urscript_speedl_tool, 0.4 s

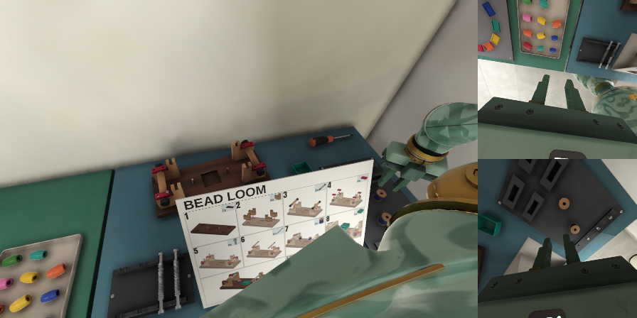R 400 472 305, 0 100 0, 90 1 -44, 24. L -422 299 25, 3 100 -6, 98 -2 18, 32. Base. Head -31 50. Camera 610, 0 77 64, 100 0 0

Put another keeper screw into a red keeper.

speedl(in_tool([-0.014, 0.268, 0.123, 0.01, 0.00, 1.12]), a=5) # right
rq_move(200) # right
speedl(in_tool([0.000, 0.000, 0.000, 0.00, 0.00, 0.00]), a=5) # left
rq_move(182) # left
set_base([0.000, 0.000, 0.000])
set_head([0.00, 0.00])
